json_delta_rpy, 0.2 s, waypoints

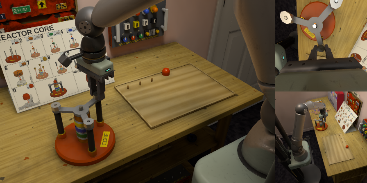R 410 355 1010, 0 0 -100, 96 29 0, 25. Base. Camera -211 582 1479, 70 -42 -58, -51 -86 1

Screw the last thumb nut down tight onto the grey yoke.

{"arm": {"position": {"x": 0.1, "y": 0.2, "z": 0.2}, "rotation": {"roll": 0.0, "pitch": 0.0, "yaw": -24.4}, "grip": 0.00}, "base": {"forward": 0.0, "left": -0.2, "turn_left": 0.0}}
